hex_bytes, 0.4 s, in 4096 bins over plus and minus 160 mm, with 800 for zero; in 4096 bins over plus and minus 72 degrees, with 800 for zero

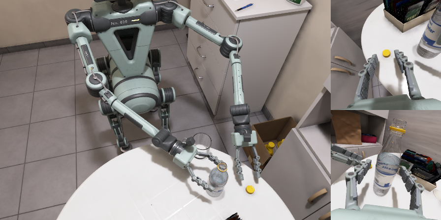R 176 830 356, 81 18 -56, -57 1 -82, 85. L 311 886 394, 12 57 -81, -99 1 -14, 52. Camera 1659, -1 78 62, 100 1 0

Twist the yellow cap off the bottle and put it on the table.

85980D5E68088017F00018568255FD8008008008D3
